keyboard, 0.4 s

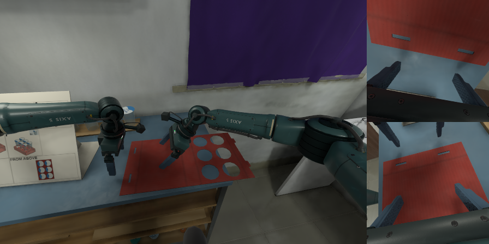R -78 408 362, -63 77 -8, -13 0 99, 110. L -246 413 339, -17 98 -3, 12 -1 -99, 110. Base. Camera 1207, 0 59 81, 100 0 0

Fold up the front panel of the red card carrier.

R> a10 f29 s2 q1 j1 L> d5 f18 s1 e3 j1
